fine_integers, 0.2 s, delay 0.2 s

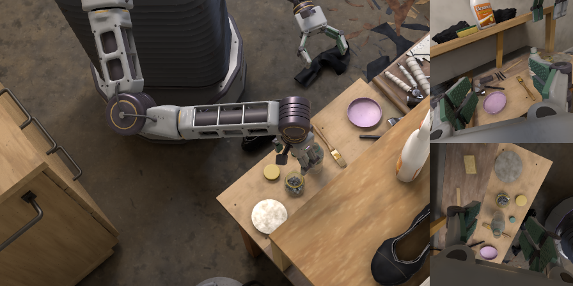R 513 -581 665, 1 0 -100, -74 67 -1, 81. L 591 -248 622, 42 -88 -21, -90 -43 1, 100. Camera 535 -1173 2081, -15 40 -90, 99 9 -13
51300,-58072,66460,-12718,28628,-38,8088,59086,-24801,62248,17200,-10754,13846,9998

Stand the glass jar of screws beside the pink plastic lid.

51246,-58001,64878,-12713,28628,-29,8091,59086,-24843,60658,17201,-10752,13841,10000
